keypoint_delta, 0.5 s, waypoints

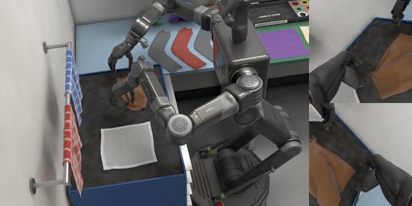R -233 1261 1470, -7 100 -3, -92 -7 -38, 63, tips 15 9 124, 21 86 125, 4 86 125, -12 88 122, -28 92 108. L -212 1261 1246, 2 100 0, 100 -2 -9, 55, tips 15 -12 125, 21 -82 126, 4 -82 126, -13 -83 122, -27 -85 109. Base. Camera 2286, -4 72 70, 100 6 0

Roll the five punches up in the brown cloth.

R532503499497497498516502506t500507500i500494500m500495500r500495500l500493501 L528504512503500498495499502t500501500i500500500m500500500r500499500l500500500 B500500500
